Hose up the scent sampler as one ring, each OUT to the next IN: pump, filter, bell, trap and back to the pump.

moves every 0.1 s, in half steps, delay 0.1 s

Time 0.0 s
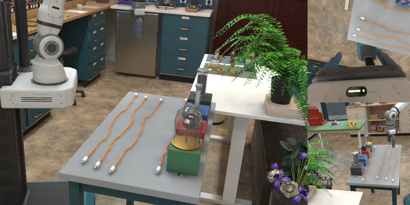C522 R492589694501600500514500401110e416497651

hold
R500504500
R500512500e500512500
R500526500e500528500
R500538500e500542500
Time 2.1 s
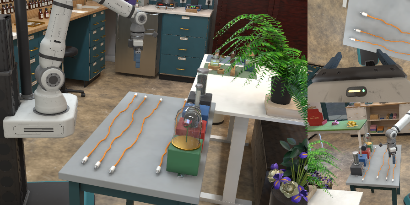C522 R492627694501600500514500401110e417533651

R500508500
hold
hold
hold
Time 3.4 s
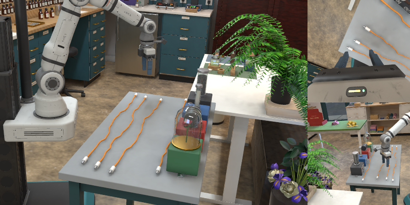C522 R512638693505600503547501412055e432542656

R621558493507438489500
R620558496509438490500
R620558496510438492500
R616558495510440492500
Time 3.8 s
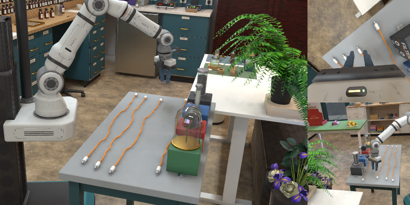C522 R533648692508599511576501435026e446550658

R609556496510444492500
R593552497509452495500
R573542496507462495500
R551530498505474496500
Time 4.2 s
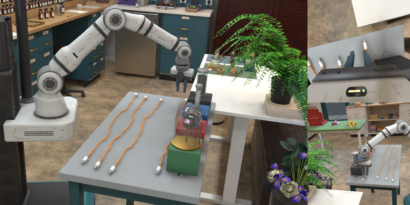C522 R554659691506598519595501468026e466565658

R530518500503484497500
R513508500
hold
hold
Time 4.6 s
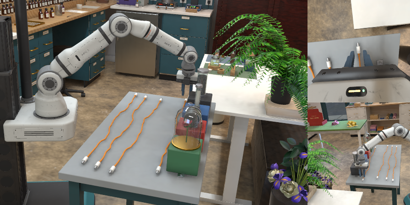C522 R560663691505598521597500477026e472572658

hold
R500508500
R499518503503498501500
R498534505503496501500
R498544505
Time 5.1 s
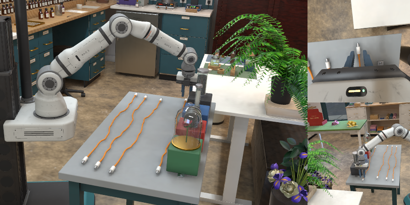C522 R560665691505597522598500478026e473572658

R500540504500498500500
R499528503
hold
R500506500500500500474
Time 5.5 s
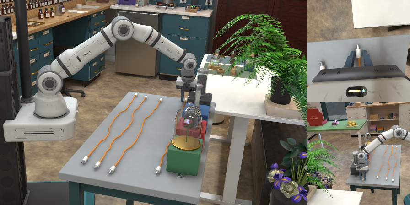C522 R559672692505597523598500479026e475575659

hold
hold
hold
hold
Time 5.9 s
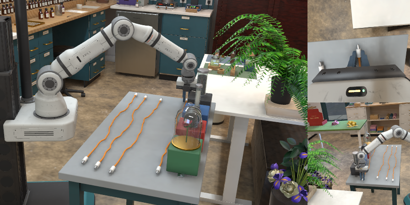C522 R560672692505597522598499479013e475575659

hold
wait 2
R493496503
R490484502501502502500
R485468499500514500500
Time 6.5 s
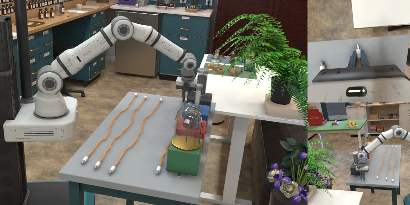C522 R559671692504597523598500479012e475575659

R480460492500528500500
R474468488500544500500
R472480483498554501500
R471488481498562501500
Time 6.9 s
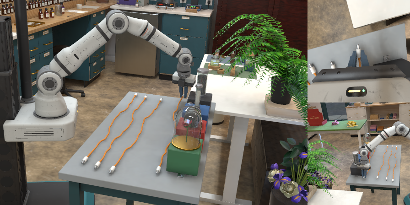C522 R554665690511597521588500453012e467566658

R471488481498564501500
R470488481500564500500
R471488481500564500500
R473488480500564500500
